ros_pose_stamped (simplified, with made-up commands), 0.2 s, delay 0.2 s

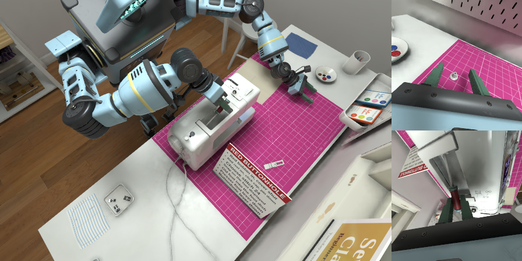R 591 8 313, 42 35 -84, -91 18 -37, 18. L 764 495 44, 86 30 -42, 34 -94 1, 60. Base. Camera 802 -298 896, -32 27 -91, 69 72 -3
right_pose: {position: {x: 0.5912, y: 0.0079, z: 0.3127}, orientation: {x: -0.639, y: 0.715, z: -0.009, w: 0.283}}
right_gripper: {position: 0.0177}
left_pose: {position: {x: 0.7640, y: 0.4953, z: 0.0439}, orientation: {x: -0.829, y: -0.148, z: -0.533, w: 0.088}}
left_gripper: {position: 0.0599}
base: {forward: 0.0000, left: 0.0000, turn_left: 0.000}

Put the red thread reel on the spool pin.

right_pose: {position: {x: 0.5911, y: -0.0169, z: 0.3009}, orientation: {x: -0.639, y: 0.715, z: -0.009, w: 0.283}}
right_gripper: {position: 0.0130}
left_pose: {position: {x: 0.7722, y: 0.4978, z: 0.0236}, orientation: {x: -0.828, y: -0.148, z: -0.533, w: 0.088}}
left_gripper: {position: 0.0499}
